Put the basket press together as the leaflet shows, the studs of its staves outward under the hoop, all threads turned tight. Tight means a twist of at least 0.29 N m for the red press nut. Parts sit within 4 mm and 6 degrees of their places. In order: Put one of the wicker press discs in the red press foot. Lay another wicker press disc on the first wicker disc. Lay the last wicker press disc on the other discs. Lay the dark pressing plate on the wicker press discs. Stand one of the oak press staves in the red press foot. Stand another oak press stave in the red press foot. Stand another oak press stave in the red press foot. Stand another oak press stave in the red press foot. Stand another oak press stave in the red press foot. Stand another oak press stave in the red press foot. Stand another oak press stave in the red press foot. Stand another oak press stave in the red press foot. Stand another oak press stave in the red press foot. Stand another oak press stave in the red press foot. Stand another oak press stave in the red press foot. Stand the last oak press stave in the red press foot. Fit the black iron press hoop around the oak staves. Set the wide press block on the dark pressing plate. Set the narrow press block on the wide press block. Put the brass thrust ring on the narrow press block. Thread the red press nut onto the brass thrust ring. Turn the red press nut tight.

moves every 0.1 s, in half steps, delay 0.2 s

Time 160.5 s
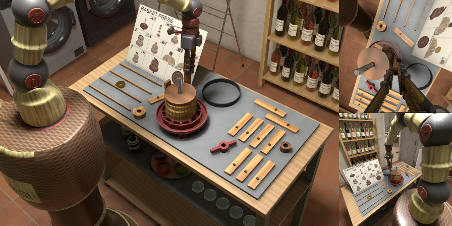C544 R501767588492599493530509595011e433635551

R491502491502500496500
R491504493502500496500
R489506493502500496500
R489504493502500496500
R489504493504500496500
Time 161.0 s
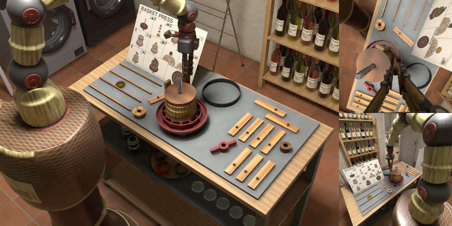C544 R499768586496600497531504595011e430633549

R491504493
R492506495502500500500
R494508498
R494510498500500500500
R494510498502500500513
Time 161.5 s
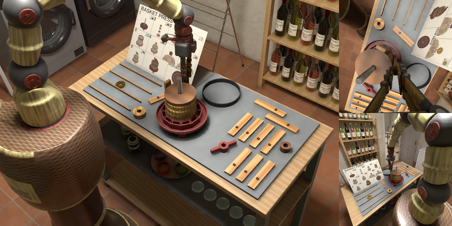C544 R498771585499600499531501595011e429633548

hold
R496500500
hold
hold
hold
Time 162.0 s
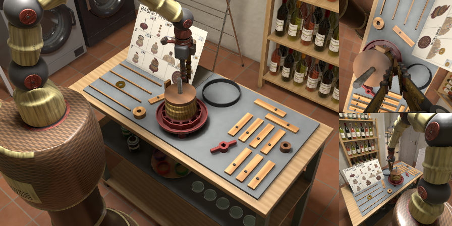C544 R497773585499600500531500595019e429633548

hold
hold
hold
hold
hold
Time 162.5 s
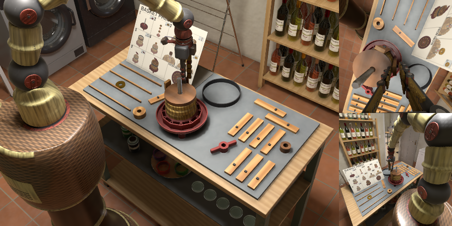C544 R498773585498600500531500595024e430633548

hold
hold
hold
hold
hold
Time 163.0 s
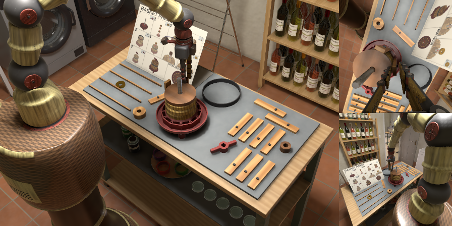C544 R498773585498600500531500595024e430633548

hold
hold
R500464498500500498515
R509436491500496498500
R545432468503486492500
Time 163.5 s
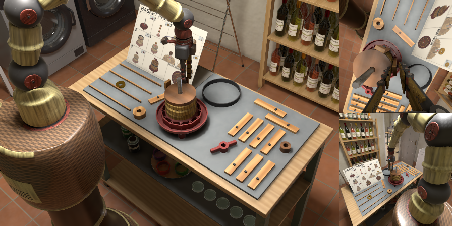C544 R498771585498600500531500595024e429633548

R579460438503476490500
R607494420505464484500
R613520417506454480500
R605544416506446474500
R595554419506442472500
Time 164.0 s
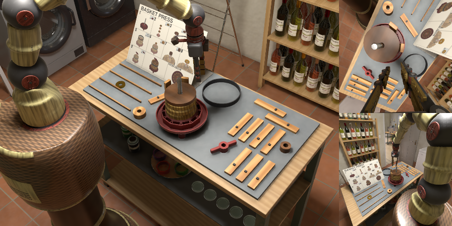C544 R518764571508600505507495600039e434632539

R578560426506442472500
R570560431506446472500
R565562435506450474500
R565564435506454476500
R570572431508456479500
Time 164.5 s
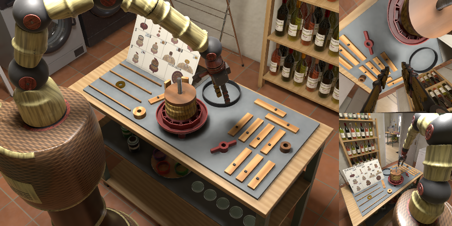C544 R540779553524595519459492591039e445644527

R574578426508456479500
R576578426506460478500
R572574430503468482500
R557564444503480488500
R539552461503490492500
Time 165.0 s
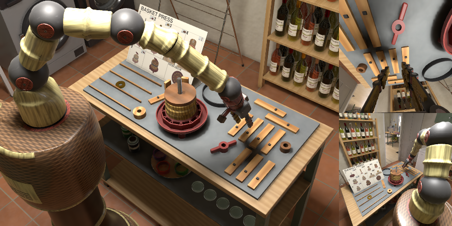C544 R559799535529590533429497570039e457670513

R520534480500496494500
R505518492
R498504498
R496500500
hold
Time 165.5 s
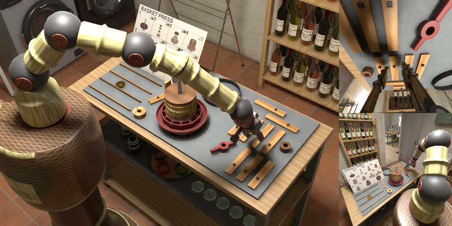C544 R565807529530588536425499566039e461681510

hold
hold
hold
hold
hold
R500500498
